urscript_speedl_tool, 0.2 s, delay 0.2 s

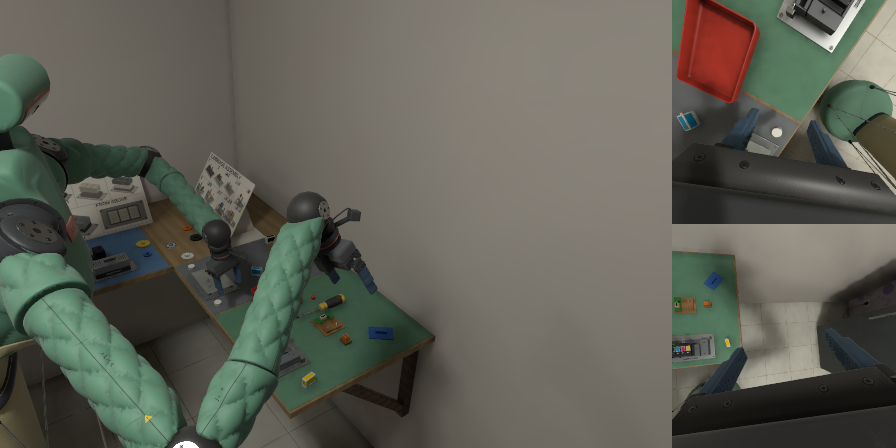R 66 683 949, 48 87 8, 65 -30 -69, 110. L -314 1051 1418, 13 99 3, -60 10 -79, 68. Base. Camera 1177, 2 49 87, 100 -4 0

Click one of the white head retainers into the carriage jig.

speedl(in_tool([0.001, -0.003, -0.002, 0.00, 0.00, 0.00]), a=5) # right
rq_move(0) # right
speedl(in_tool([-0.133, -0.019, 0.104, -0.16, -0.12, -0.17]), a=5) # left
rq_move(96) # left
set_base([0.000, 0.000, 0.00])
